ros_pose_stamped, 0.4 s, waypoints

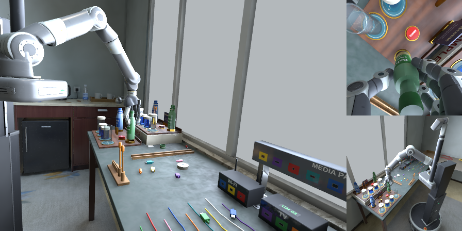R 390 524 157, 1 5 -100, 38 92 5, 47, tips 0 -33 176, 30 23 177, 0 37 178, -30 21 177. Base. Camera 628 -779 421, 3 99 -15, 100 -2 8
pose: {position: {x: 0.3899, y: 0.5235, z: 0.1569}, orientation: {x: 0.194, y: 0.981, z: 0.024, w: 0.003}}
gripper: {position: 0.0470}
thumb: {thumb_x: 0.0000, thumb_y: -0.0330, thumb_z: 0.1755}
index: {index_x: 0.0303, index_y: 0.0229, index_z: 0.1772}
middle: {middle_x: 0.0000, middle_y: 0.0373, middle_z: 0.1783}
ring: {ring_x: -0.0303, ring_y: 0.0209, ring_z: 0.1765}
base: {forward: 0.0000, left: 0.0000, turn_left: 0.000}

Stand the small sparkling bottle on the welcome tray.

pose: {position: {x: 0.3889, y: 0.5212, z: 0.1469}, orientation: {x: 0.194, y: 0.981, z: 0.024, w: 0.003}}
gripper: {position: 0.0323}
thumb: {thumb_x: 0.0000, thumb_y: -0.0183, thumb_z: 0.1715}
index: {index_x: 0.0303, index_y: 0.0190, index_z: 0.1761}
middle: {middle_x: 0.0000, middle_y: 0.0214, middle_z: 0.1744}
ring: {ring_x: -0.0303, ring_y: 0.0178, ring_z: 0.1756}
base: {forward: -0.0001, left: 0.0000, turn_left: 0.000}
